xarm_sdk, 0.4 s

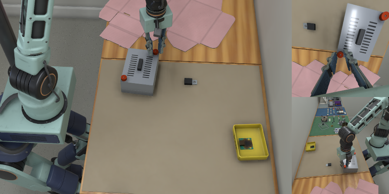R 386 239 92, 0 0 -100, -93 -37 0, 26. Base. Camera 417 -712 1176, -4 56 -82, 100 6 -1
arm.set_servo_cartesian([386.1, 239.0, 91.9, -179.9, 0.0, -68.3])
arm.set_gripper_position(158)
base.move(0.0, 0.0, 0.0)

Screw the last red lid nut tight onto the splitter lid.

arm.set_servo_cartesian([386.2, 238.9, 92.1, -179.9, 0.0, -21.7])
arm.set_gripper_position(215)
base.move(-0.1, 0.0, 0.0)
